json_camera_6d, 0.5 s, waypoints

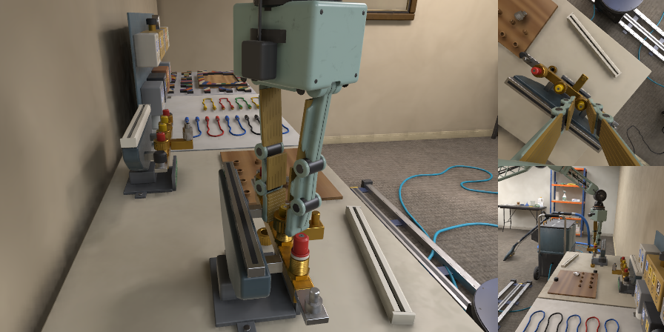R 47 55 455, -1 92 39, 63 31 -71, 30. Base. Camera 379, 1 -92 -39
{"arm": {"position": [0.047, 0.055, 0.455], "rotation": [0.773, -0.240, 0.587, 0.634, 0.305, -0.710], "gripper": 0.030}, "base": [0.000, 0.000, 0.000]}

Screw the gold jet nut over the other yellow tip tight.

{"arm": {"position": [0.048, 0.055, 0.455], "rotation": [0.794, -0.230, 0.563, 0.608, 0.314, -0.729], "gripper": 0.040}, "base": [0.000, 0.000, 0.000]}
